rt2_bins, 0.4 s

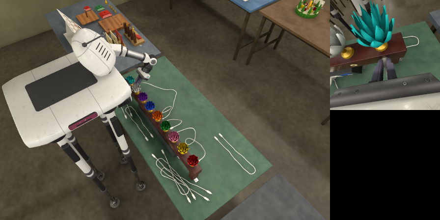R 456 230 935, -70 2 -71, 3 100 0, 11. Base. Camera -20 -858 2248, 32 47 -82, 81 -58 -2

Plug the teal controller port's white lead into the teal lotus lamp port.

0 127 128 128 128 129 128 189 128 128 128
